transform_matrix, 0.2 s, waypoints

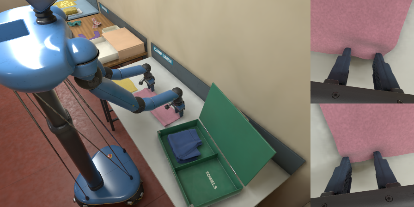R 623 -183 19, 14 0 -99, -2 100 0, 40. L 607 180 20, 14 0 -99, -2 100 0, 40. Base. Camera -39 -937 1111, 37 61 -70, 83 -55 -4
right matrix: -0.989 -0.020 0.143 0.623 -0.020 1.000 0.002 -0.183 -0.143 -0.001 -0.990 0.019; gripper: 0.040
left matrix: -0.989 -0.018 0.145 0.607 -0.017 1.000 0.003 0.180 -0.145 0.000 -0.989 0.020; gripper: 0.040
base: 0.000 0.000 0.000

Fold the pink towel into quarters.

right matrix: -0.989 -0.025 0.144 0.623 -0.025 1.000 0.002 -0.181 -0.144 -0.002 -0.990 0.017; gripper: 0.030
left matrix: -0.990 -0.027 0.141 0.608 -0.026 1.000 0.005 0.178 -0.141 0.001 -0.990 0.017; gripper: 0.030
